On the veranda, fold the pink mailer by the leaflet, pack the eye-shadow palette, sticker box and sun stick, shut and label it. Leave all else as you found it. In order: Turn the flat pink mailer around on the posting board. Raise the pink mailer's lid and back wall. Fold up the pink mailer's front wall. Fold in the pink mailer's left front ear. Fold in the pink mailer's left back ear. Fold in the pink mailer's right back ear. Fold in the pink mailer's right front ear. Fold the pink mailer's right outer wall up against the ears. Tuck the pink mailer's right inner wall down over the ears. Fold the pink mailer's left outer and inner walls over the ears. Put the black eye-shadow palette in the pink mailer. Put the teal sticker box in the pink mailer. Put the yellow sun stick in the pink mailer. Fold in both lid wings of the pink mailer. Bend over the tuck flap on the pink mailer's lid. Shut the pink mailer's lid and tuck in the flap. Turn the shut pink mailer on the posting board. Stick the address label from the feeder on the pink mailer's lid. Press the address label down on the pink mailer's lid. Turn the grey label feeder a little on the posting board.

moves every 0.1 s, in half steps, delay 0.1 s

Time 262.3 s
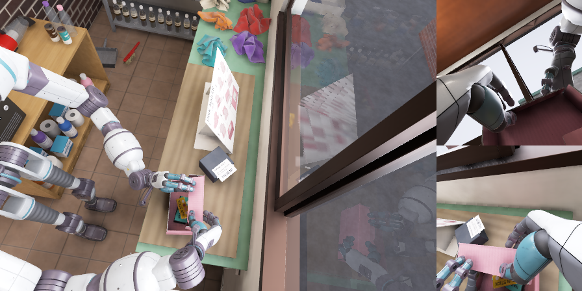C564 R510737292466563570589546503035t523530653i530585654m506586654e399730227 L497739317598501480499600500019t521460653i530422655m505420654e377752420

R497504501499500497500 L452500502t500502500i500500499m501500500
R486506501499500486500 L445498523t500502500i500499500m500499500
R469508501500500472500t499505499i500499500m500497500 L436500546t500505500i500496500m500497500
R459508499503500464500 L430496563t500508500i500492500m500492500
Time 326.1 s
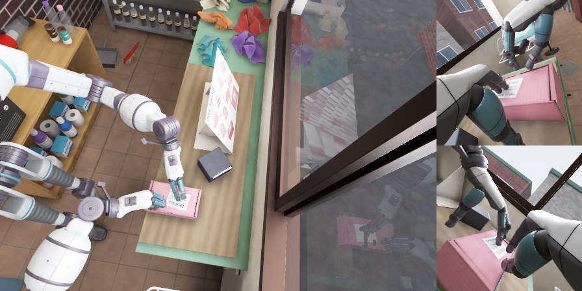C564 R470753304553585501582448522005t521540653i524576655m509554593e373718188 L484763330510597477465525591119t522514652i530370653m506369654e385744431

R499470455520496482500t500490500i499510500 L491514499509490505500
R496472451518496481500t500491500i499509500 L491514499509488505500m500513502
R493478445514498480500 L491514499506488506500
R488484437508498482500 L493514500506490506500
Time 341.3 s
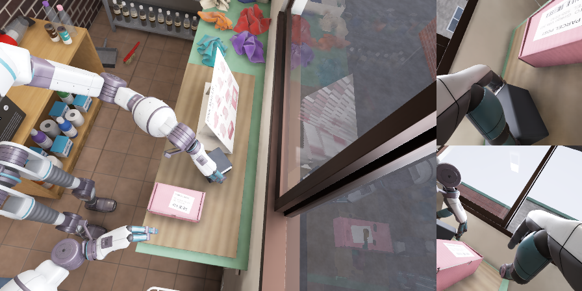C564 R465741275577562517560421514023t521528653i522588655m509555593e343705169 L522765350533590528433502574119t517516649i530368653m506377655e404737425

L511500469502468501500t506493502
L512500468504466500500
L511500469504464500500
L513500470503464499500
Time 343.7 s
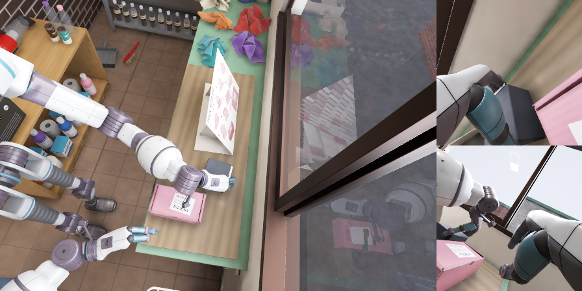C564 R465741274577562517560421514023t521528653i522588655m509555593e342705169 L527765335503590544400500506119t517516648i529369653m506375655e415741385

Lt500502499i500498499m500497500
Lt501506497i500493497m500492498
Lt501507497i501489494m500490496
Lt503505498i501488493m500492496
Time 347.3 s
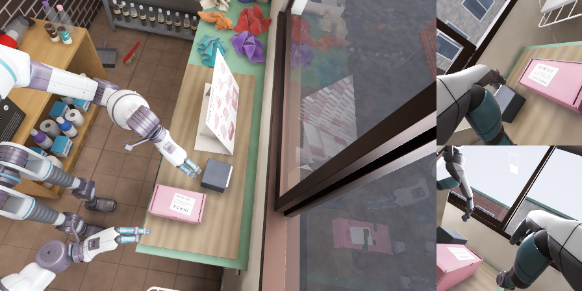C564 R457736273577562517560422514049t521510654i521606655m509555593e337699165 L484737347518598512424506565119t521528643i530356645m506356646e390742430

R498498499t500489500i500511500 L442492543485536505500
Rt500490500i500509500 L463492527491522504500
R500500500 L487498511
hold
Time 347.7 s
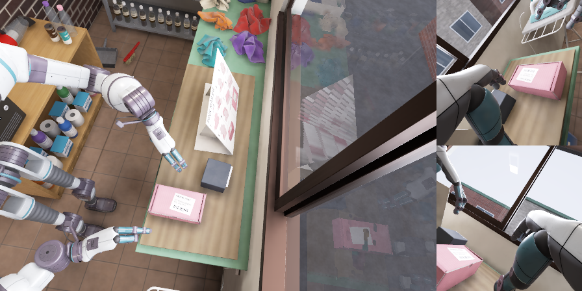C564 R456736273577562517560421514068t521498654i521618655m509555593e337699165 L476735352517598503436509576119t521528643i530356645m506356646e383739441

L503502499499500502500
hold
hold
hold
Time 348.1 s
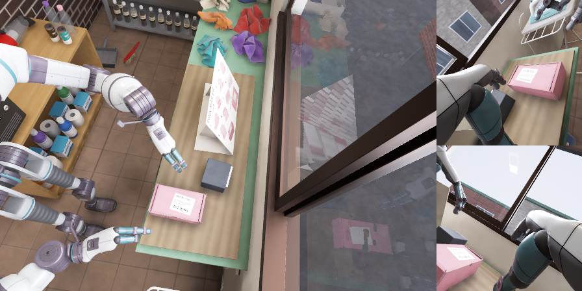C564 R456736273577562517560421514069t521497654i521618655m509555593e337699165 L476736352516599502436509576119t521528643i530356645m506356646e383739441

hold
hold
R498500499
hold
hold
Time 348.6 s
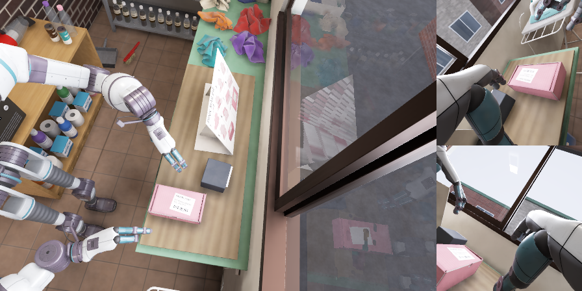C564 R456736273577562517560421514069t521497654i521618655m509555593e337699165 L476736352516599502436509576119t521528643i530356645m506356646e383739441

hold
hold
hold
hold
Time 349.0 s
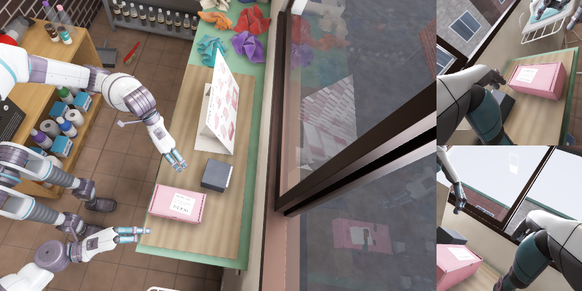C564 R456736273577562517560421514069t521497654i521618655m509555593e337699165 L476736352516599502436509576119t521528643i530356645m506356646e383739441

hold
hold
hold
hold
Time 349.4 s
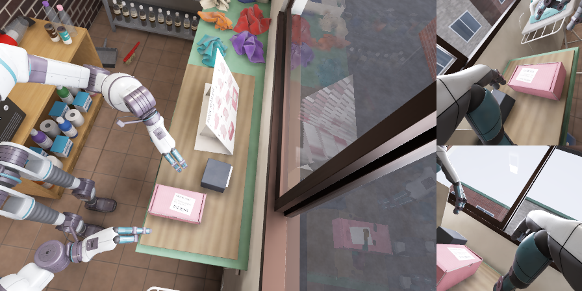C564 R456736273577562517560421514069t521497654i521618655m509555593e337699165 L476736352516599502436509576119t521528643i530356645m506356646e383739441

done
